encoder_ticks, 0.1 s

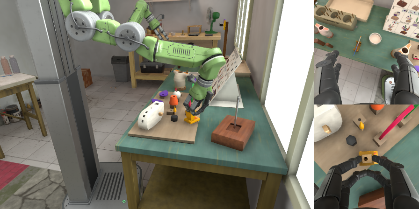R joints 6 12 53 15 52 -113 -5, 526 -176 78, -19 28 -94, 81 58 1, 21, tips 18 -17 146, 18 20 147, -18 5 141, -18 -5 141. L joints 62 -5 48 84 81 -134 95, 409 551 300, 57 2 -82, 4 -100 0, 126, tips 18 74 147, 18 -74 147, -18 -74 147, -18 74 147. Torso joints 806. Base. Camera 399 -1003 490, -4 91 -41, 100 2 -4
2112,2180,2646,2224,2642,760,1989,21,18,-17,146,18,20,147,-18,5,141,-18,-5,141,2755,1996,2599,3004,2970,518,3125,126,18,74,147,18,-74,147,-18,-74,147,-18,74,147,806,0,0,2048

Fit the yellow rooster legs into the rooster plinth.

2120,2158,2705,2214,2663,737,2046,6,18,17,126,18,-28,113,-18,-26,119,-18,26,119,2756,1996,2600,3004,2971,518,3125,126,18,74,147,18,-74,147,-18,-74,147,-18,74,147,806,0,0,2048
